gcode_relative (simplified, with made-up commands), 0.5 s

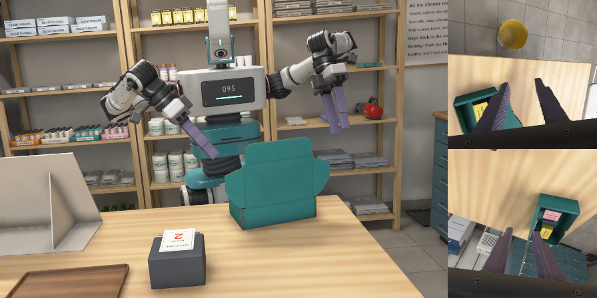R 615 -188 246, 10 59 -80, -99 2 -10, 36. L 606 189 265, 41 0 -91, 91 0 41, 46. Base. Camera 1617 -410 497, -94 24 -23, 26 96 -7

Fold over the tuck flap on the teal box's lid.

M100 (base) -42.7 0.0 0.0
